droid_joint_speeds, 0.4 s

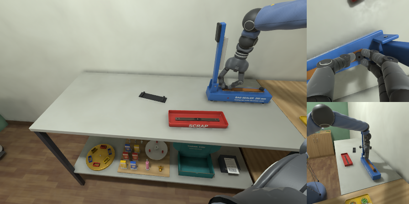R joints -16 114 0 98 -67 22 73, 599 -749 100, 3 4 -100, 83 56 5, 14, tips 0 -18 176, 15 18 178, -15 18 178. Torso joints 566. Camera 131 -45 590, 69 -32 -65, -42 -91 0

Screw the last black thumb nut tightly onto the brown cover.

[-0.01, -0.10, 0.13, -0.02, -0.14, -0.05, 1.10, 0.92, 0.000, -0.024, 0.009, 0.000, 0.020, 0.007, 0.000, 0.023, 0.007, -0.001]
